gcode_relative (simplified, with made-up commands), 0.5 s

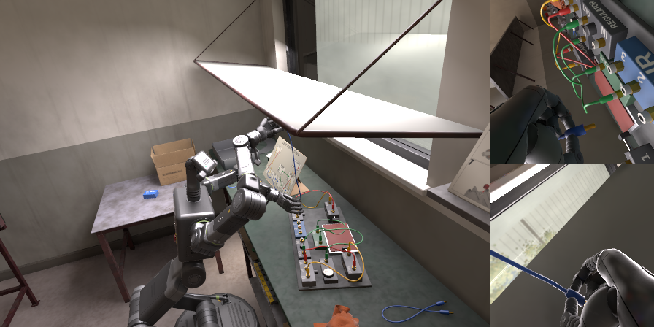R 512 -79 597, 89 -35 29, 37 93 0, 0, tips 18 35 105, 19 56 107, 6 45 63, -10 43 56, -22 41 51. L 564 -77 147, 92 -10 -37, 10 99 -2, 0, tips 17 -35 106, 19 -56 108, 6 -43 68, -9 -40 61, -21 -40 55. Base. Camera 65 -1259 1025, 18 89 -42, 96 -26 -13

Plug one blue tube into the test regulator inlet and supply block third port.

T1 G91 G1 X1.8 Y-3.6 Z-2.7
T2 G91 G1 X0.2 Y0.2 Z0.8 A0.0 B0.0 C0.0 S0.4
T2 M100 (middle) 0.0 -0.1 -4.0
T2 M100 (ring) -0.9 -0.9 -2.6
T2 M100 (little) -0.8 -0.6 -2.9
